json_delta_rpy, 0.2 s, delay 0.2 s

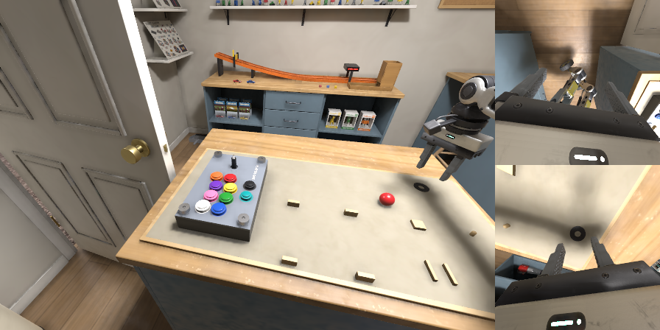R 374 -652 74, 0 0 -100, 100 6 0, 50. L 250 359 195, 0 0 -100, 71 -70 0, 110. Base. Camera 122 -29 417, 76 -27 -59, -34 -94 0

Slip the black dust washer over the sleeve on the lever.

{"right": {"position": {"x": -0.2, "y": -0.1, "z": -0.9}}}
